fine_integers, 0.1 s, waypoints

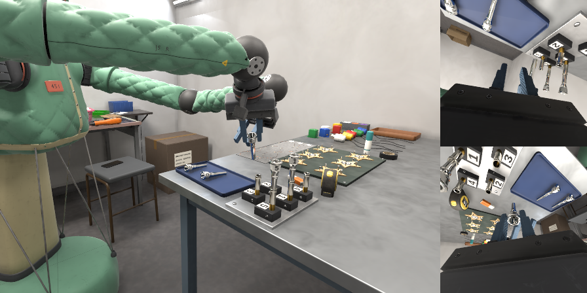R 910 -290 960, 8 47 -88, -99 -3 -11, 26. L 885 -223 935, -38 -63 -67, 89 -44 -9, 28. Camera 925 -949 1106, -14 96 -26, 99 15 2
91048,-28956,96027,-19644,18496,3851,2562,88513,-22286,93454,21760,14106,-10308,2826

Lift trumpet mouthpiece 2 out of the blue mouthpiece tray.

97526,-30286,97922,-20820,19594,2615,40,81690,-17481,91665,24363,14165,-7183,2826
